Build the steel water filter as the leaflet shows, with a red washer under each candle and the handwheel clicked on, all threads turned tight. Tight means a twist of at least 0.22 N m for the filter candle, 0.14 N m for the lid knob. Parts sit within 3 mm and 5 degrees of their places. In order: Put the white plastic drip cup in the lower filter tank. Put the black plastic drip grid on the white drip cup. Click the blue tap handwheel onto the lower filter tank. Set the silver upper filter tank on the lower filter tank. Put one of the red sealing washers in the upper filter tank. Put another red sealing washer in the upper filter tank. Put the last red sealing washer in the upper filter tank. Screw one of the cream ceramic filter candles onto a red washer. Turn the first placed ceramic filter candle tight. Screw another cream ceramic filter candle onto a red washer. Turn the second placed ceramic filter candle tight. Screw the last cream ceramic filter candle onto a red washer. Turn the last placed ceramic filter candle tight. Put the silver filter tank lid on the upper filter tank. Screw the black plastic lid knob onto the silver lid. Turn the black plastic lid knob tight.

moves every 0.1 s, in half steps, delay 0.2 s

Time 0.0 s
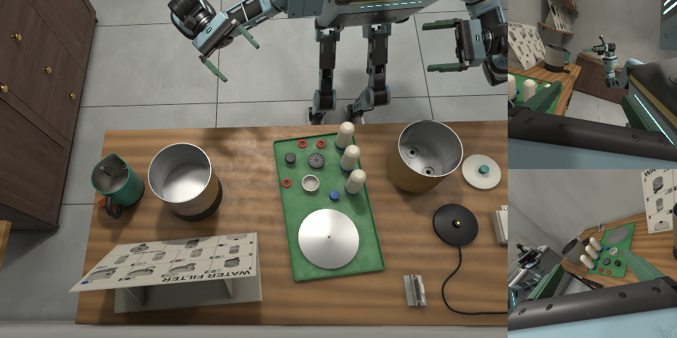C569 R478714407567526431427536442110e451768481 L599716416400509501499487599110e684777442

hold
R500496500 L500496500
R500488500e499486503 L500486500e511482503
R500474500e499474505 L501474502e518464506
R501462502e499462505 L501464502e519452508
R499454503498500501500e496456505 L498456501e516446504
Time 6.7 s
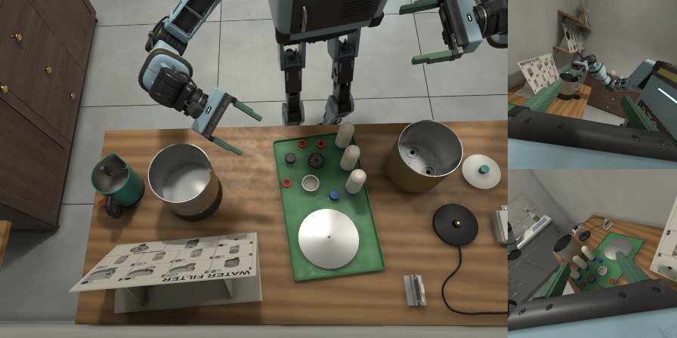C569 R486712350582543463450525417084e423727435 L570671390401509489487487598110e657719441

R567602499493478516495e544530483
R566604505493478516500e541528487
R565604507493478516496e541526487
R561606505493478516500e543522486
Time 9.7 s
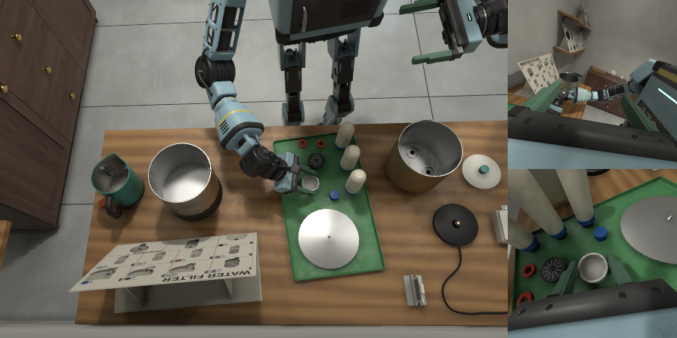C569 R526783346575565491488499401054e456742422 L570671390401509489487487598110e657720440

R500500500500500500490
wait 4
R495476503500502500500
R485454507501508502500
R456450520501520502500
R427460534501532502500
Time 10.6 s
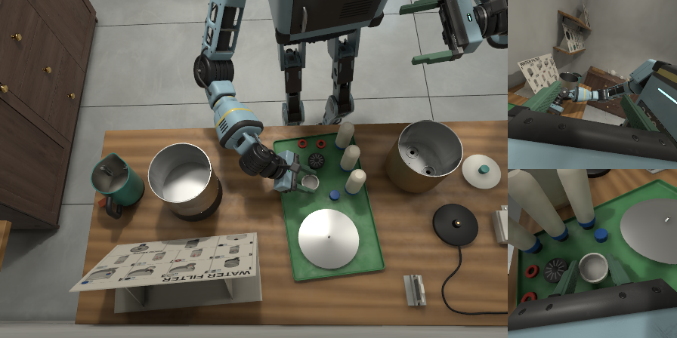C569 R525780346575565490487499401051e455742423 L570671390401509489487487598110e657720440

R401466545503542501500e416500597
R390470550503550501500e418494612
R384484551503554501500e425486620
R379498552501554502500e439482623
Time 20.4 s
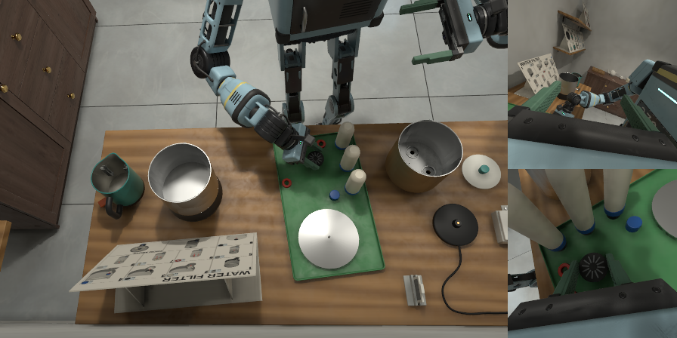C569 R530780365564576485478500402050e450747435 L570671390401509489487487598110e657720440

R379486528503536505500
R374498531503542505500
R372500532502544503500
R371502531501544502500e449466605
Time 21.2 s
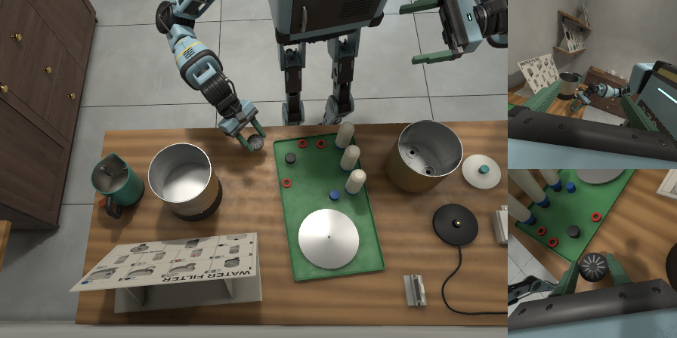C569 R481772377546578458432501427050e423735470 L570671390401509489487487598110e657719441

R365514512499552498500
R364520507497554499500
R371520503497554499500
R398516501497544499500
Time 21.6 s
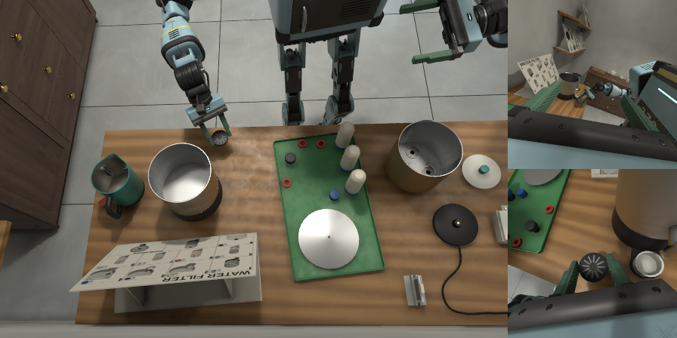C569 R453774381529577443411501455050e424731488 L570671390401509489487487598110e657719441

R429514498497530499500
R464510498498516501500
R488504500
hold
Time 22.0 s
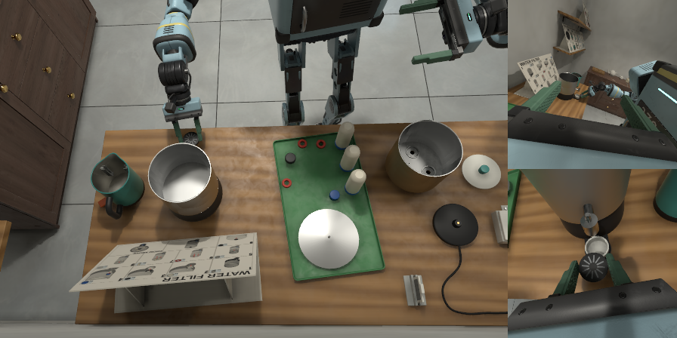C569 R431777381510576435401501485050e429733494 L570671390401509489487487598110e657720441

hold
hold
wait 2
R505500474
R510500450
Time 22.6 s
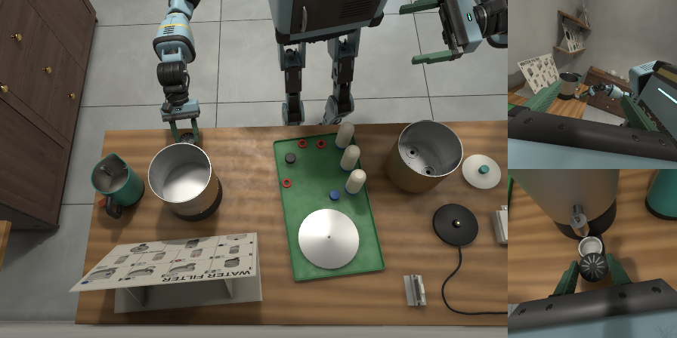C569 R429777381508575435401500487050e430734494 L570671390401509489487487598110e657720441

R509502445
R506508456
R503514475
R502518492
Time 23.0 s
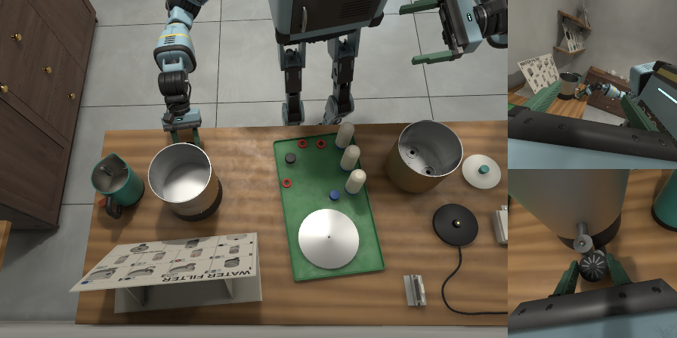C569 R431778372508576435401500487050e429737486 L570671389401509489487487598110e657719441

R500512500
hold
hold
R500502500502500499511
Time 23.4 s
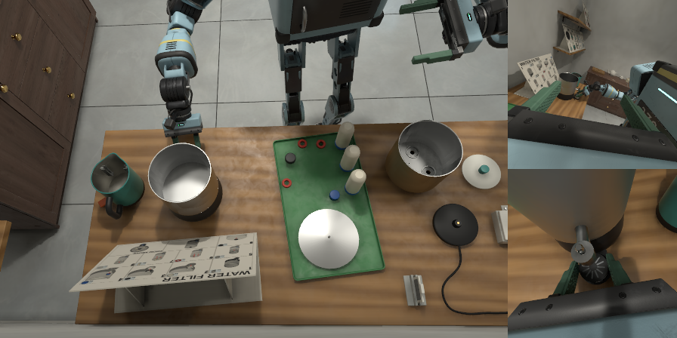C569 R431780369508575435401500487050e430738483 L570671390401509489487487598110e657719441

hold
hold
hold
hold
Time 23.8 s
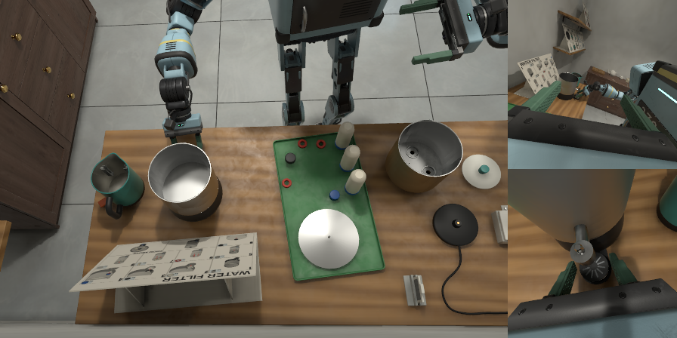C569 R431781370508576435401500487061e430738483 L570671390401509489487487598110e657720441

hold
R497488523
R494476548
R496464563
R501460560500498500500
R522470533500490500500
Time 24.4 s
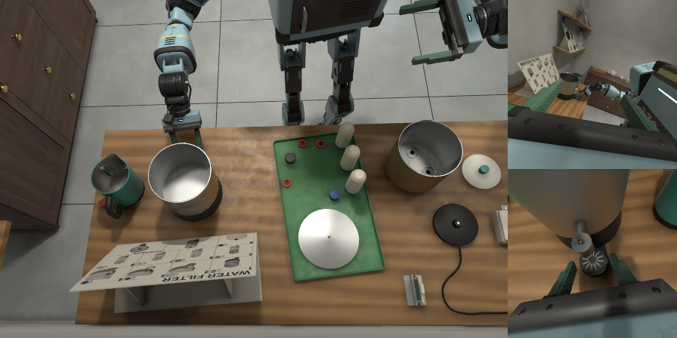C569 R431778374508576435401500488061e429736488 L570671389401509489487487598110e657720440

R550482502500480500495
R582492477500470500500
R606496462499462498500
R618496455499460498500
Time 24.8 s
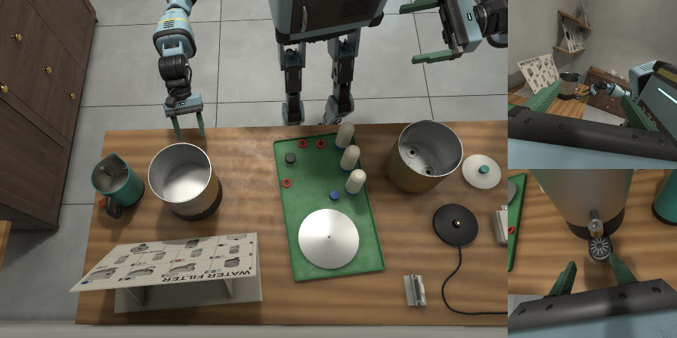C569 R436772382513576436402500480056e428732495 L570671390401509489487487598110e657720441

R619496454496460498495
R618500452496460498500
R617502450496460498500
R616504449495462499500
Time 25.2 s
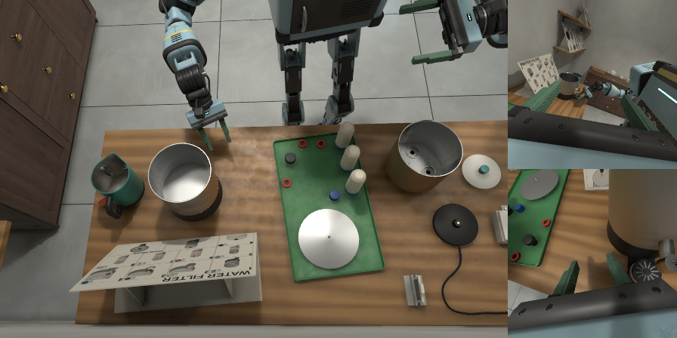C569 R460771373531575441412500453051e425735481 L570671390401509489487487598110e657719441

R613506448495464499496
R612510446495466499500
R610512443496468498500
R611512440496470498500
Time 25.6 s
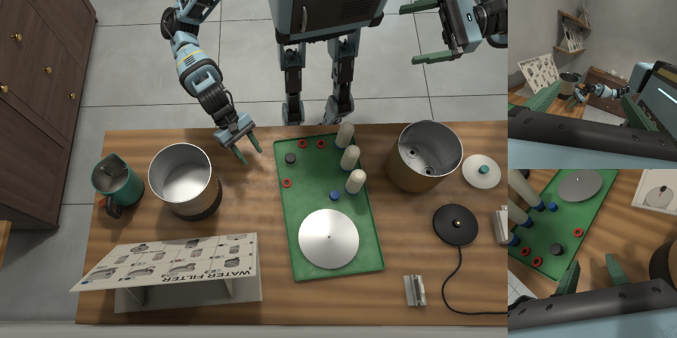C569 R484772362547573450428499431047e428739461 L570671390401509489487487598110e657719440

R611512440495470499500e574520409
R611512445495470499500e580514412
R611514447497470499497e583504413
R608514451501472502500e585494412
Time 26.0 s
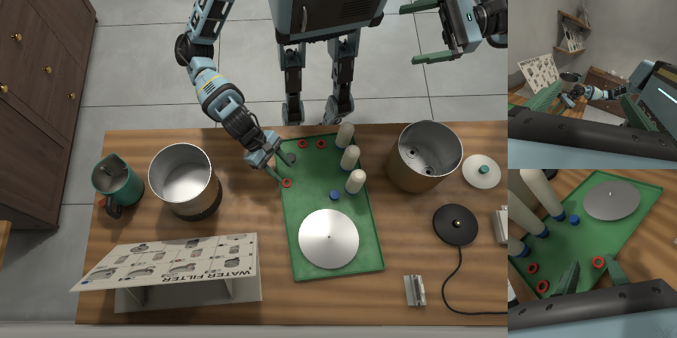C569 R505775352557571459443498418047e441744440 L570671390401509489487487598110e657719440

R603514461504474507500e585486416
R582512474507478508500
R556506485507486508500
R527504495505494504500
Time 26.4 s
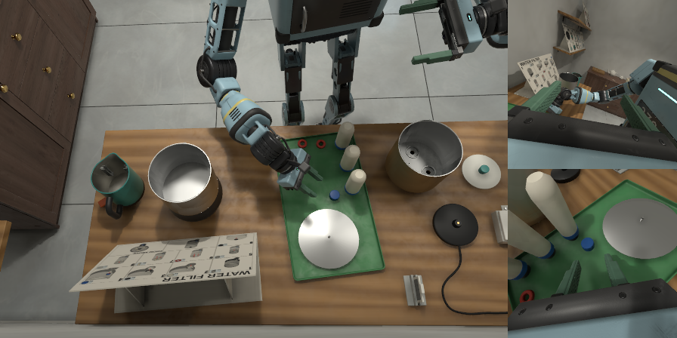C569 R531778340564572474465498406044e459743422 L570671390401509489487487598110e657720441

hold
hold
hold
hold
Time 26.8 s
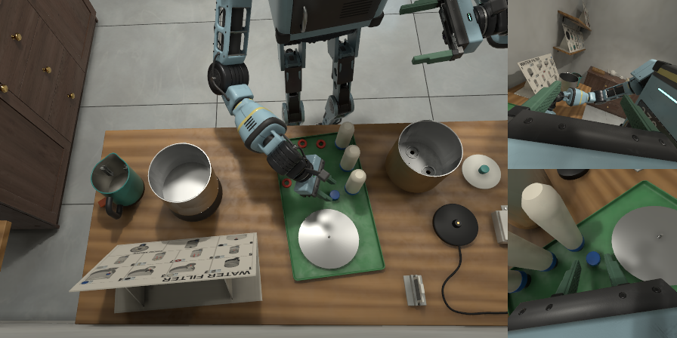C569 R539780338563575481471500404044e466741416 L570671390401509489487487598110e657719441

hold
hold
R510512497
R518522491
R521522492501498502500
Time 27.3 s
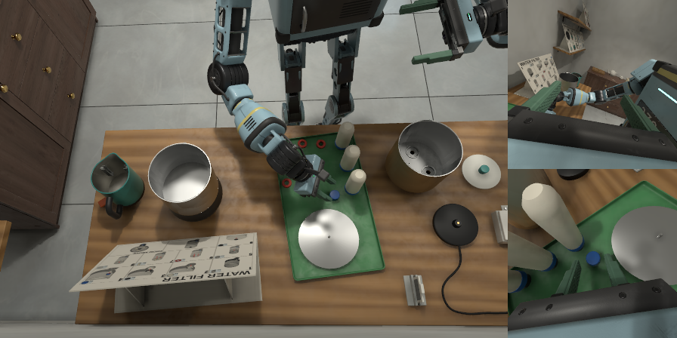C569 R538779338563575481471500404044e466741416 L570671390401509489487487598110e657719441

R516516495
R511516496500500500500
R511516496
R508508498
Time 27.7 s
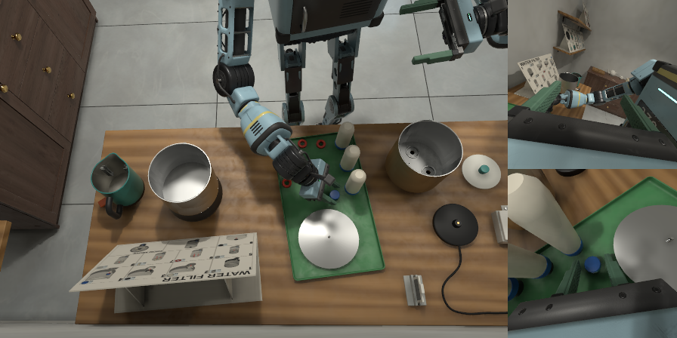C569 R542784337563576482472500404044e470740414 L570671390401509489487487598110e657719441

hold
R500500500
R500500500500500500460
R500500500500500500460
R500500500500500500460
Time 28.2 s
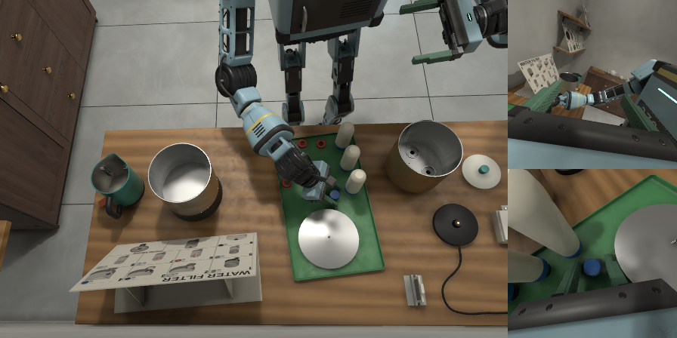C569 R544786336563575481472500404044e472740414 L570671390401509489487487598110e657719441

R500500500500500500470
hold
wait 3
R497476502
R488454507500502500500
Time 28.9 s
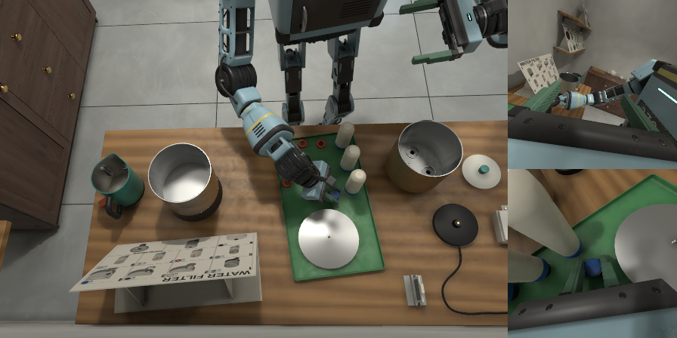C569 R544786336563575481472500404029e472740414 L570671390401509489487487598110e657720441

R463448520500504500500
R436454534500506500500e437512535
R416454543500510500500
R405454548502514499500
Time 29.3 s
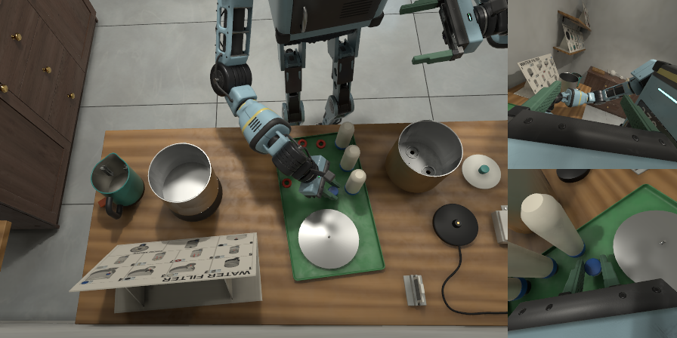C569 R540778338562576480470500405029e466740415 L570671390401509489487487598110e657719441

R395460547503518501500
R391466544503520501500
R389470544501522502500e417486571
R388474542501524502500
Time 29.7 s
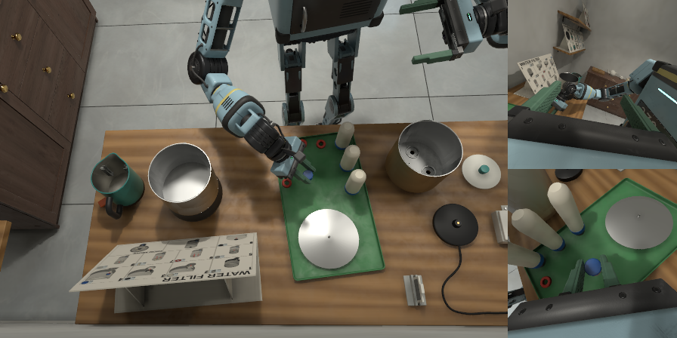C569 R520768348560576474460500408029e448741427 L570671390401509489487487598110e657720440

R387476540501526502500
R384478540503528501500
R384480540503532501500e437468585
R383482538503536501500e452470587
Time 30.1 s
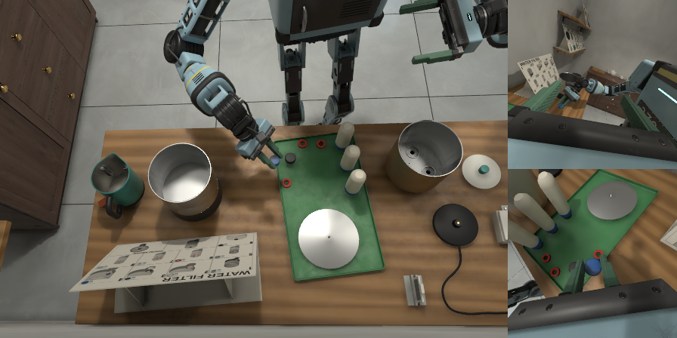C569 R496762357553577464444500417029e430737442 L570671390401509489487487598110e657719441

R382486536503538501500e465474589
R378486534502542503500e479480590
R375492533502548503500
R374492531501552502500
